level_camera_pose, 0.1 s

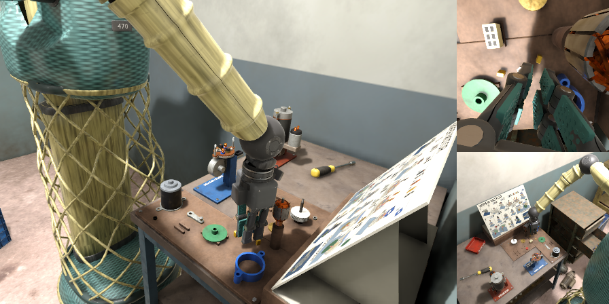R 75 439 503, -1 100 1, 45 1 -89, 13. Base. Camera 490, 3 43 90, 100 -6 0
R519610376499600501545501411013 B500500500

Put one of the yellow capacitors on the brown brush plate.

R519611376500600500545500411013
